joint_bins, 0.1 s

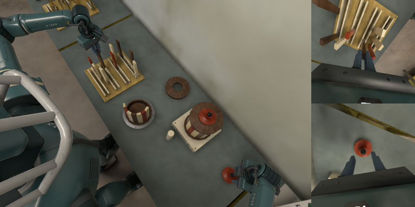R joints 95 46 -124 65 -72 65 -109, 548 -392 74, 0 0 -100, -84 -54 0, 47. L joints 72 90 -74 111 -91 89 -56, 358 448 178, 0 0 -100, -98 -22 0, 9. Torso joints 341. Base. Camera 256 -169 871, 23 30 -93, 81 -58 2

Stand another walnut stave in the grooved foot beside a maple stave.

128 128 128 128 128 128 128 109 128 119 130 135 126 131 172 1 128 128 128 128
